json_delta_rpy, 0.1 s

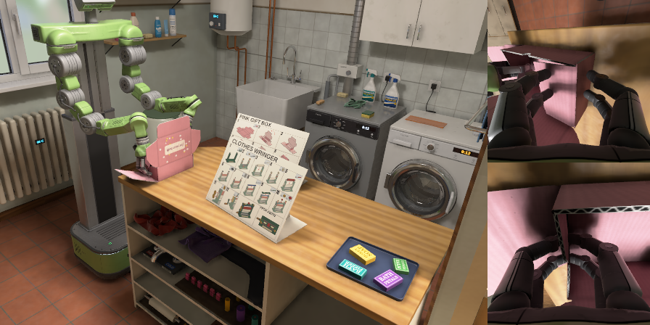R 561 -105 874, 23 -1 -97, 2 100 0, 0, tips 19 -8 143, 18 4 141, -18 5 141, -18 -7 142. L 521 107 927, 5 -55 -84, 5 84 -54, 53, tips 18 35 147, 18 -35 146, -18 -34 147, -18 34 147. Base. Camera 1943 -1141 1739, -56 71 -43, 78 63 4

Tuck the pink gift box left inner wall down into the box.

{"right": {"position": {"x": 0.0, "y": -0.4, "z": 0.0}}, "left": {"position": {"x": -0.4, "y": -2.0, "z": -5.6}, "rotation": {"roll": 3.7, "pitch": -0.1, "yaw": 0.4}, "grip": 0.44}}
